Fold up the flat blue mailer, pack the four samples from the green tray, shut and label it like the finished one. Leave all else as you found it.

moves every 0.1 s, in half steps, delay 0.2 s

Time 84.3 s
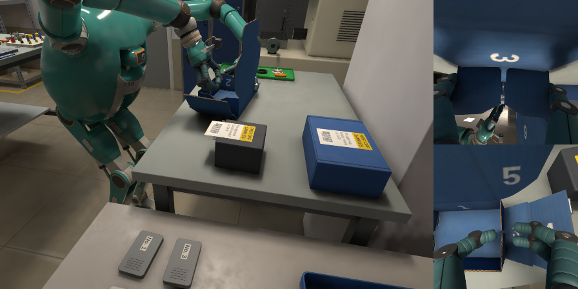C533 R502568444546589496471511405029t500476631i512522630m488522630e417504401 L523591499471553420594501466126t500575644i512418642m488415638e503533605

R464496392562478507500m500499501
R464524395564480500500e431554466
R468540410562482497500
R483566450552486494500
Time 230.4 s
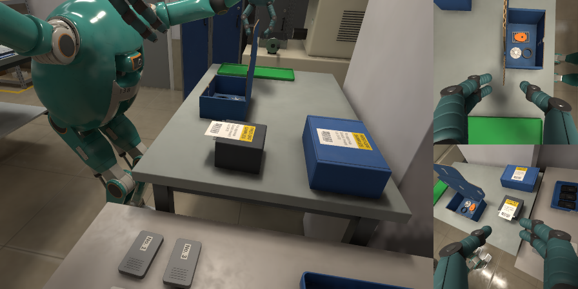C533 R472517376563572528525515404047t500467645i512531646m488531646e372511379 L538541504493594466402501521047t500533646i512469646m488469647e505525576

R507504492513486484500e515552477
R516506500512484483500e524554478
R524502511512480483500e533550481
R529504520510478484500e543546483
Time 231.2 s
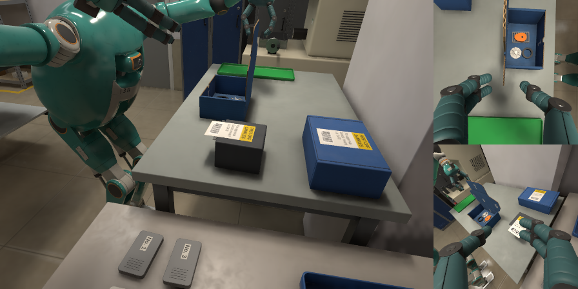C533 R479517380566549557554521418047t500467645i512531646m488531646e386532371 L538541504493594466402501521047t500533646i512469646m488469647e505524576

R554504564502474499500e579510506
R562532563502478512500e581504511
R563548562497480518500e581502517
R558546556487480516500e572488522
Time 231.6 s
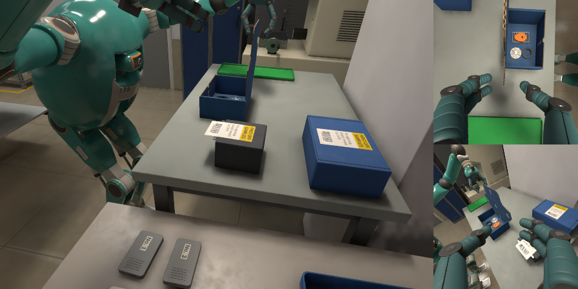C533 R491517393556545570570520431047t500467645i512531646m488531646e403535372 L538541504493594466402501521047t500533646i512469646m488469647e505525576

R551546554480480511500e563484524
R547542552478480508500e557480526
R542540549478480508500e553474527
R535534546477482506500e550470527
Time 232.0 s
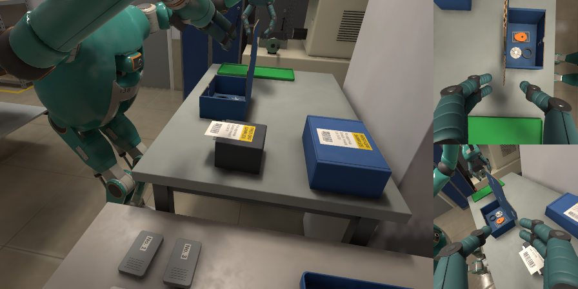C533 R503528406539558572578521441047t500467645i512531646m488531646e419531377 L538541504493594466402501521047t500533646i512469646m488469647e505524576

R531526545475482504500e545468530 Le501500502
R526522538474484506500e541464531 Le501498502
R524522532474486506500e536468532
R520514528475486504500e532466533
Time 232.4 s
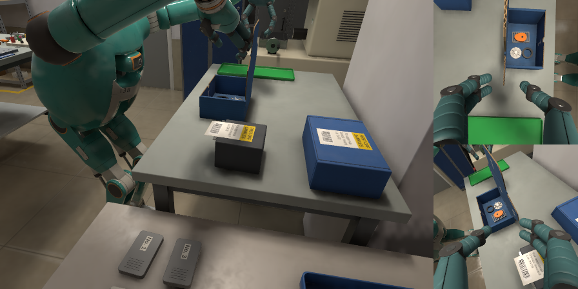C533 R511535416526572564585515450047t500467645i512531646m488531646e429524384 L538541504493594466402501521047t500533646i512469646m488469647e505524576

R515510521475488504500e525464531
R511506517477490503500e523468528
R510500515478490502500e517468527
R509506511478492502500e517474525
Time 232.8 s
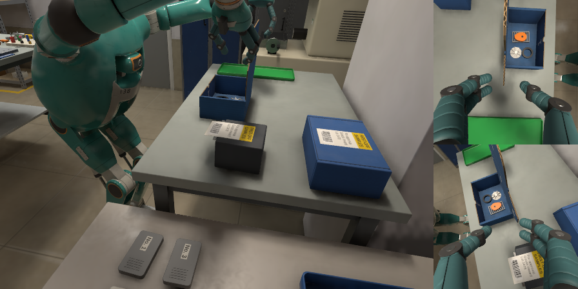C533 R514538421517584551589509456047t500467645i512531646m488531646e436517391 L538541504493594466402501521047t500533646i512469646m488469647e505525576

R508498507480492501500e514472524
R507498505486494501500e512478521
R505498503487496500500e508482517
R501498502488496502500
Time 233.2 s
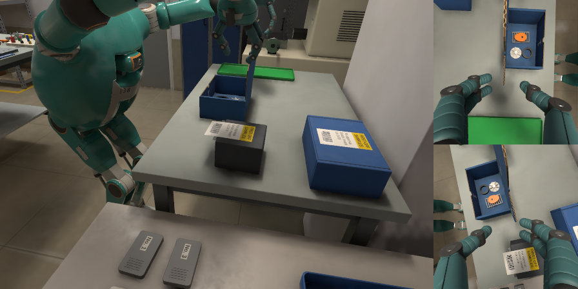C533 R516539423513591539592504461047t500467645i512531646m488531646e439511396 L538541504493594466402501521047t500533646i512469646m488469647e506525576

R501496502491498502500
R503498500494498499500
hold
R500500500
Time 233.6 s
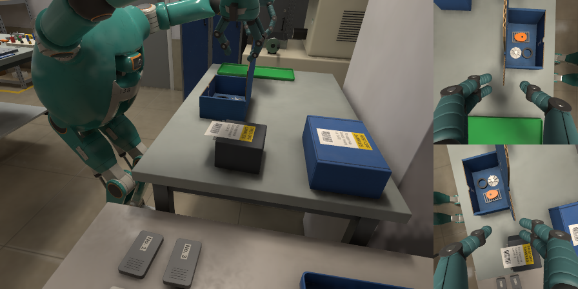C533 R517539423511594532593502463047t500467645i512531646m488531646e440509399 L538541504493594466402501521047t500533646i512469646m488469647e506525576

hold
hold
R508504507500494500500t500505500i500495500m500495500 L500508497t500494499i500505500m500506499
R518512513500486500500 L498516491
R526520520499480498500t500505500m500495500 L498526488t500494500m500505500
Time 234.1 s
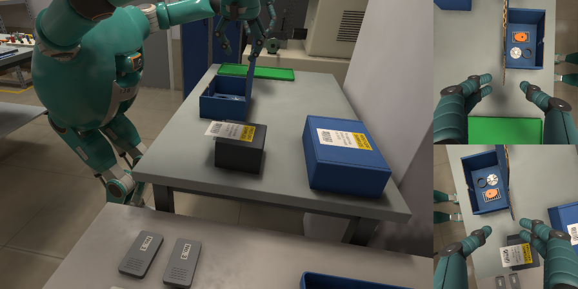C533 R517539424511594532593501464046t500467645i512531646m488531646e441509400 L538541504493594466402501521047t500533646i512469646m488469647e506525576

R526526523500480497500t500505500i500495500m500495500 L498530488t500495500i500505500m500504500
R518532522502486499500t500505500m500495500 L496530488t500496500m500504500
R511536517500494500500t500505500i500496500m500495500 L496530488t500495500i500504500m500505500
R506538513t500505500i500496500m500495500 L497528490t500495500i500504500m500504500
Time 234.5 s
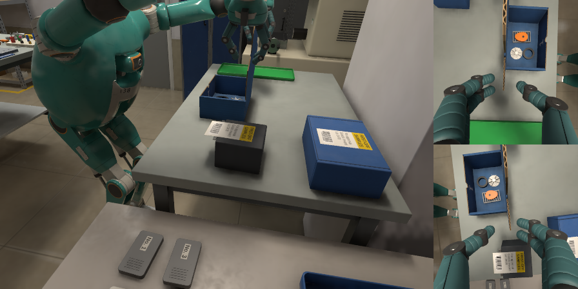C533 R522543428508594533597500477033t500474645i512525646m488524646e447512405 L538547501493594466402501521033t500525645i512475646m488475646e506528576

R502534512t500505500i500496500m500496500 L498522491t500495500i500504500m500504500
R502526509t500504500i500496500m500496500e498504494 L499518493t500495500i500504500m500504500
R502518506t500504500i500496500m500495500 L499514496t500495500i500504500m500504500
R501508504t500504500i500496500 Lt500495500i500504500m500504500
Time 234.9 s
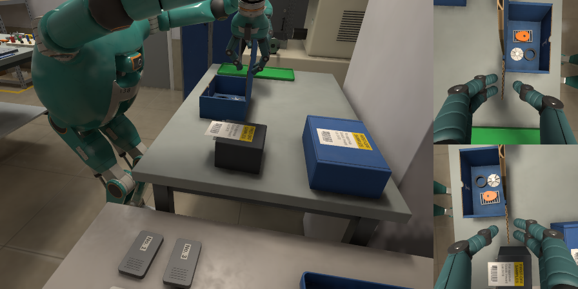C533 R523551431507594533598500478022t500480645i512520646m488519646e447515403 L537553499493594466402501521022t500519645i512480646m488480646e507531576

Rt500504500i500496500m500495500 L500502500t500495500i500504500m500504500
Rt500504500i500496500m500495500 Lt500495500i500504500m500504500
R500500500500502500500t500504500i500496500m500495500 L500500500500498500500t500495500i500504500m500504500
R494502502500518500500t500504500i500496500m500495500 L493500501500482500500t500495500i500504500m500504500
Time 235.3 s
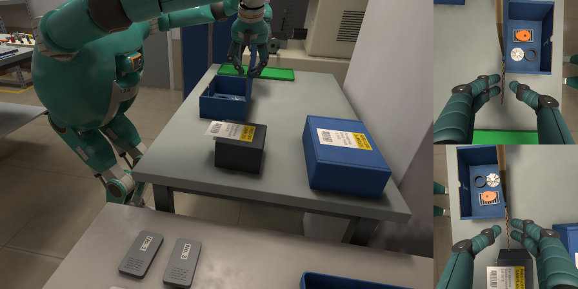C533 R523553432507594533598500478013t500485645i512516646m488514646e447515403 L537554499493594466402501521011t500513645i512484646m488485646e507532576

R487502506499538498500t500504500i500496500m500495500 L487502500500462500500t500495500i500504500m500505500
R481500508499554498500t500504500i500496500m500495500 L482500499500446500500t500496500i500505500m500505500
R480498511500564500500t500505500i500495500m500500499 L476500499500436500500t500501500i500505500m500499500e491488528
R481500515500570500500t500499500i500495500m500500499 L475500495497430500500i500505500m500500499e492482519
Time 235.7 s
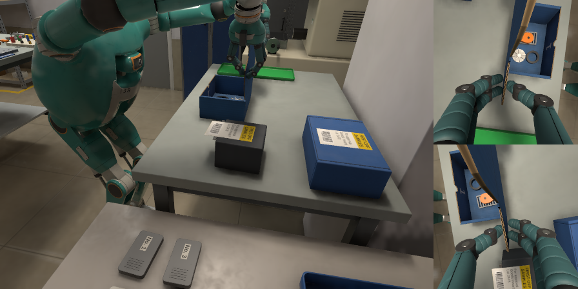C533 R522553432514594530591499459004t500489645i512511646m488509647e441514397 L535554499500594466400501502002t500508646i512489646m488488647e506531580

R482500519502572499500i500495500 L477500490497428500500i500505500
R485500520502574499500t500505498i500498499m500493498 L478500489498426501500t500492497i500503498m500509497
R486502521501574502500t500514494i500494496m500487495 L479502484498426501500t500484493i500507495m500516494
R490500526502574499500t500520491i500490494m500480492e493464516 L479500481497428500500t500480490i500511494m500522492
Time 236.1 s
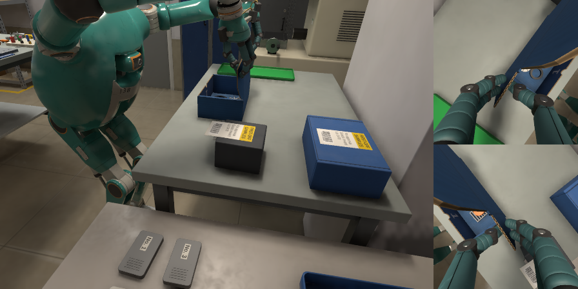C533 R518553435528594519558499419005t500488646i512506647m488514648e433508394 L531554498518594470413501451003t500510646i512494647m488484648e505528582

R491500528501574494500t500518490i500490494m500477490 L480500478496428498500t500483491i500512494m500522491
R494500528501572494500t500516492i500488495 L481500477497428497500i500514493
R497500528501568494500i500487494m500481492 L484500474496432495500m500518492e501470450
R495502525501560489500i500486493 L484504477492440491500i500515493e495460463
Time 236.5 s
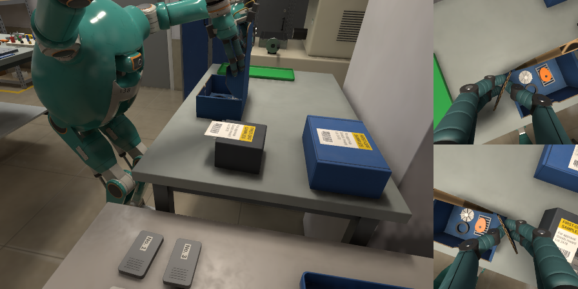C533 R516554440536593501506499400000t500494644i512506645m488512647e433501398 L527555495532593483452501412000t500505645i512493646m488487647e506524574

R490506523502548483500i500485493m500484493 L480506485490452485500e496472473
R482510519500534477500 L474510490491466479500t500485492i500517492m500515494e495476481
R480514516497522474500 L474514493491478476500e495480491
R486510511499510483500i500483492m500486494 L483512495493490482500e497490497
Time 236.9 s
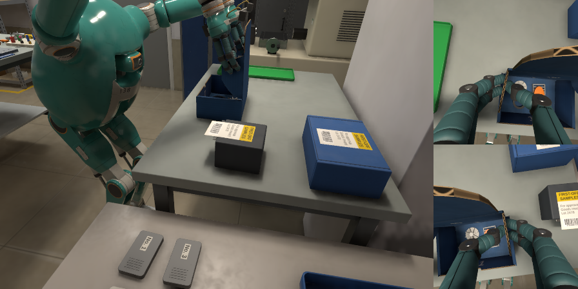C533 R514554444543589486465502406000t500494645i512507646m488509647e433496402 L523555492546589495492498400000t500505644i512492646m488489646e505517568

R498506507501502494500 L495506497498498494500
R504502505
hold
R501504504499498498500 L501504494500500500500
